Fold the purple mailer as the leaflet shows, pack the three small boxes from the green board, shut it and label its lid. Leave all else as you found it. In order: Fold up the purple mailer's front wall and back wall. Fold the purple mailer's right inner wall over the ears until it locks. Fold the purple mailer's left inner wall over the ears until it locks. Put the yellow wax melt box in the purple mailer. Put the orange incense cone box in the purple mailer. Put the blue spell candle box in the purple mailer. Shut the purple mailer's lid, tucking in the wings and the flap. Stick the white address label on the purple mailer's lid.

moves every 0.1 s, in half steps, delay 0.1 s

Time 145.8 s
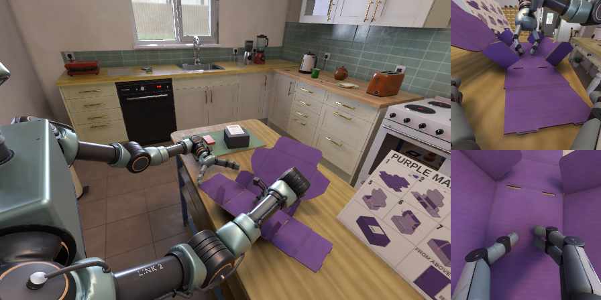C531 R528651396466585541558485580025t500479645i512521647m488521647e489617322 L498650438557524422419502441126t500602626i512400630m488398629e413618426

R459524531496510506500t500489503m500499499
R462524527495508509500t500488504m500501500
R475524517496504506500m500502500
R487524504497502504500t500488503m500503501
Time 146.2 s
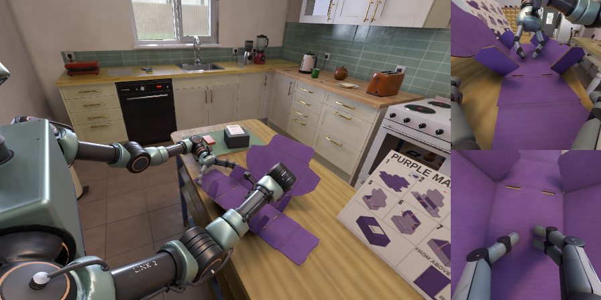C531 R521651402466585541563488576023t500480645i512521647m488518645e483618326 L498650438557524422419502441126t500602626i512400630m488398629e413618426

Rm500504502
Rt500488503m500505502
Rt500488503m500506502 L503500496
Rm500507503 L520506477502500499500
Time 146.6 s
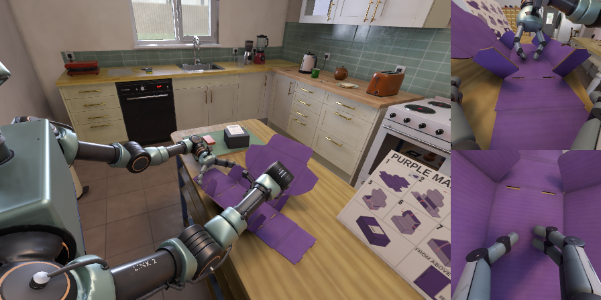C531 R520651403466585541564489576023t500479645i512521647m488517645e483618326 L498650438558524422419502441126t500602626i512400630m488398629e413618426

Rt500487503 L539512457
Rm500508503 L547512449502502499500
Rm500509503 L544508453504504498500
Rm500510503 L527502458504504498500
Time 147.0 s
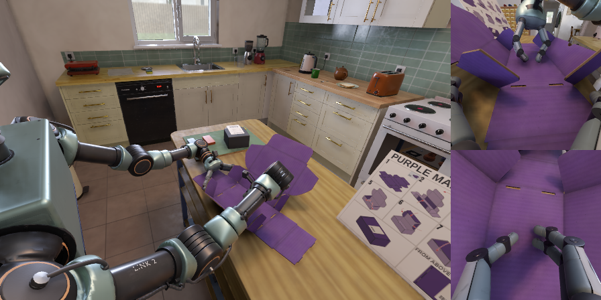C531 R520651403466585541564489576023t500479645i512521647m488517645e483618326 L505652430557525422419503442126t500602626i512400630m488398629e416619422

Rt500487502m500511503 L511502462504504498500
L495502467505500497500
Rm500512504 L491498471505494496500i500497498
Rt500488503m500513504 L493498472503488496500
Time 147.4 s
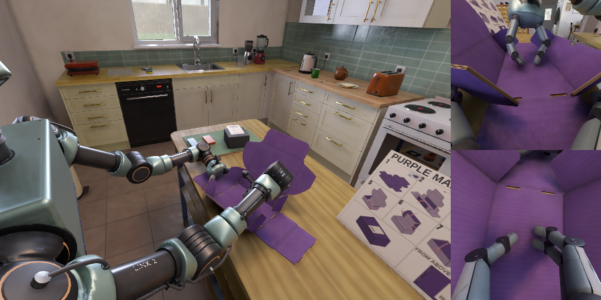C531 R520651403466585541564489576024t500478645i512521647m488517645e483618326 L507653423557527422418506443126t500602626i512399630m488398629e416624417

Rm500514505 L501496475501486497500
Rt500489503m500515505 L506492480498488501500
Rm500516505 L507484486495490504500
L506478490493496508500
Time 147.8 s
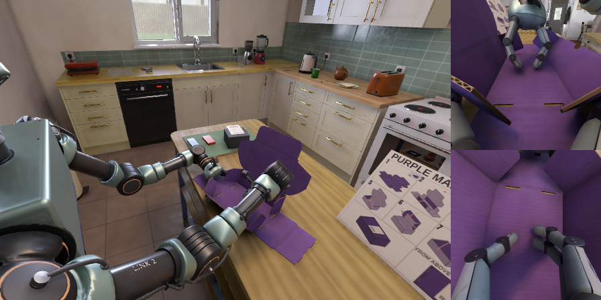C531 R520651403466585541564488576024t500478645i512521647m488517645e482618326 L507652419564526428424506435126t500602625i512395627m488398629e408633411

Rm500517505 L506474493493500508500i500502502
Rt500490503m500518505 L505472496491500509500i500503502
L503472496492500511500i500504503
Rm500519505 L504480498
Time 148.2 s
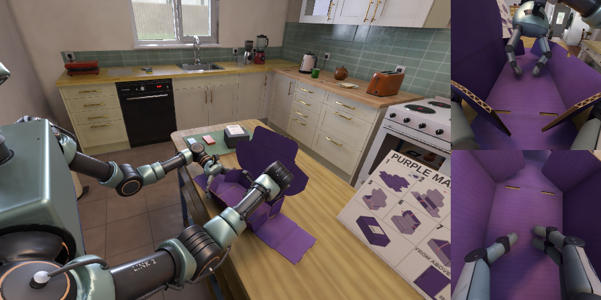C531 R520651403467585541564488576024t500478645i512521647m488518645e482618326 L507648419564525428426497433126t500602625i512397628m488398629e408634411

Rm500520505 L505490497
Rt500490503
Rm500521505
Rt500491502 Lt500491509i500505505m500505505
R496524497m500521504 Lt500488511i500513510m500517512
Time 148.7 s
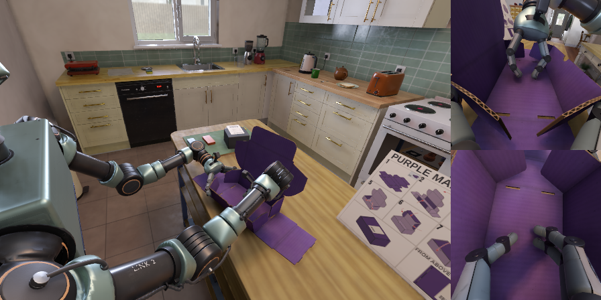C531 R520651403467585541564488576025t500478646i512521647m488519646e482618326 L507646418564526427426495433126t500602625i512398629m488398629e408633411

Rm500521504 Lt500489510i500514511m500519513
Rt500492502 Lt500494506i500513510m500516510
Rt500493502 Lt501496504i501508506m500519511
Rm500516504 Lt501496503i501506504m500519510
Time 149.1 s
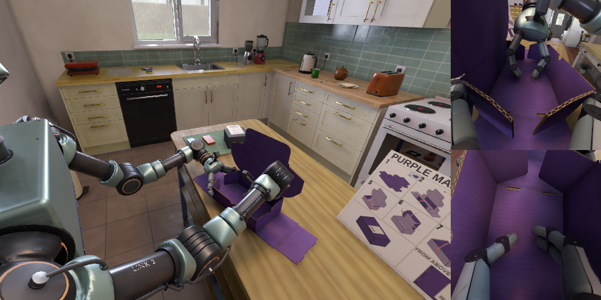C531 R520651403467585541564488576028t500477645i512521647m488524647e482618326 L507645419563526427425496433126t500595633i512408637m488413640e408633411

Rm500515504 Lt501496503m500521510
Rt500494502m500514503 Lt501496502i500503502m500523509
Rt500495502m500513503
Li500502501m500500499
